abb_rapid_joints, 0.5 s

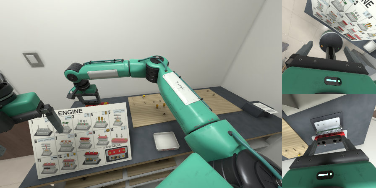R joints 107 14 -102 77 96 -85 -91, 686 -32 196, 19 -8 -98, 45 89 1, 85. L joints 117 39 -83 120 -59 99 -95, 411 124 317, 0 0 -100, 0 -100 0, 110. Torso joints 546. Base. Head -32 33. Camera 131 -47 557, 71 -45 -55, -53 -85 0
T_ROB_R: MoveAbsJ [107.1,14.2,-101.8,77.5,95.9,-85.5,-91.3], vmax, fine, tool0;
T_ROB_R: g_MoveTo 85.2;
T_ROB_L: MoveAbsJ [117.1,38.6,-82.8,119.8,-59.4,99.4,-94.8], vmax, fine, tool0;
T_ROB_L: g_MoveTo 110.0;
Set_torso [546.1];
Set_base [0.0,0.0,0.0];
Set_head [-32.1,33.0];

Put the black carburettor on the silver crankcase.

T_ROB_R: MoveAbsJ [102.7,12.6,-104.3,77.9,92.7,-80.9,-89.8], vmax, fine, tool0;
T_ROB_R: g_MoveTo 75.3;
T_ROB_L: MoveAbsJ [117.2,38.6,-82.8,119.8,-59.4,99.5,-94.8], vmax, fine, tool0;
Set_base [0.0,0.1,0.0];
